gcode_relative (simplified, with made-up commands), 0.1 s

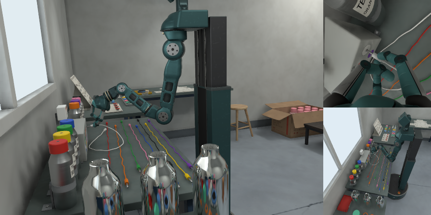R 506 -137 101, 45 -4 -89, -89 9 -45, 20, tips 0 29 106, 8 5 150, -14 8 152. Base. Camera 497 1277 447, -25 -95 -20, -96 26 -5

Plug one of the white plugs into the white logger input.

G91 G1 X2.6 Y0.0 Z0.3 A0.0 B0.0 C0.0 S5.0
